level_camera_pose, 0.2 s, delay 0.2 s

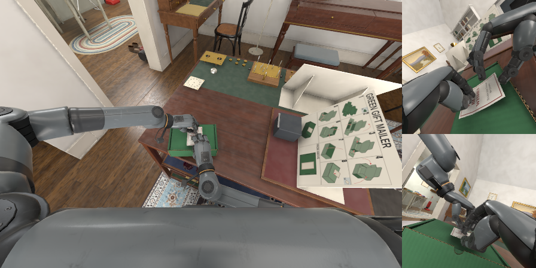R -30 570 306, -29 63 72, 8 -74 67, 23, tips 17 27 123, 25 66 125, 6 66 125, -14 67 121. L -36 590 383, 36 92 11, -89 38 -24, 0, tips 15 -47 120, 24 -51 125, 6 -52 124, -13 -51 121. Base. Head 0 58. Camera 1478, 0 85 53, 100 0 0
R493642327471563572508426567023t500500500i500500500m500500500r500500500 L491647346536592511411538476000t500500500i500500500m500500500r500500500 B500500500 E500500

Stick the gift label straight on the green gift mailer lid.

R493642325471563572508427567023 L491649346536593510410537476000t504482491i499516493m500508496
